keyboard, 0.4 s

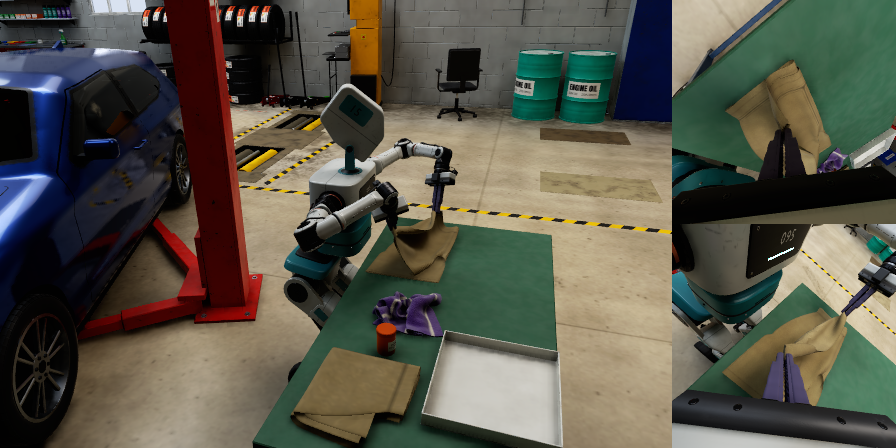R 191 841 1768, 15 77 62, 95 -29 13, 4. L 414 913 2068, -18 81 -55, 70 -29 -65, 5. Base. Camera 1022, -1 42 91, 100 3 0

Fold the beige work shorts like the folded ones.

R> d1 r3 s1 x3 L> d1 r1 x2
